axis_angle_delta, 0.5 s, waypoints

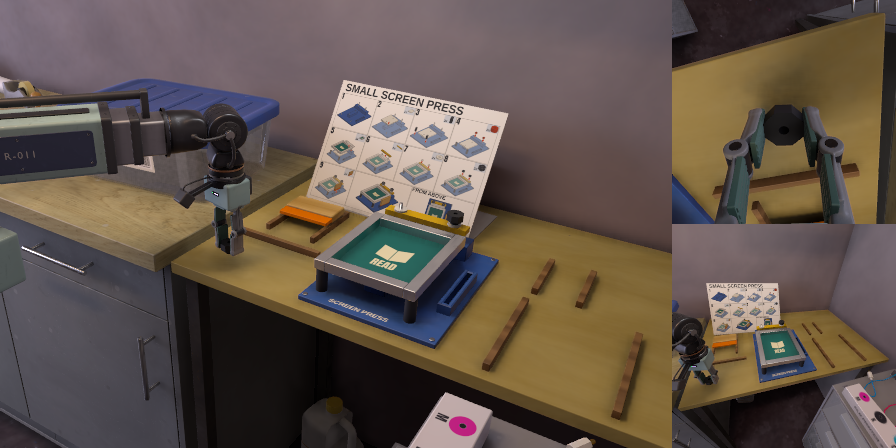R 448 -313 45, 0 0 -100, 21 98 0, 31. Base. Camera -401 -1018 644, 78 44 -45, 51 -86 4

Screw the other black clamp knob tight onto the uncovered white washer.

position: -0.1 -0.1 0.0; rotation: 0.96 -0.27 -0.06 0.2; gripper: 0.0
base: -0.1 -10.9 0.1
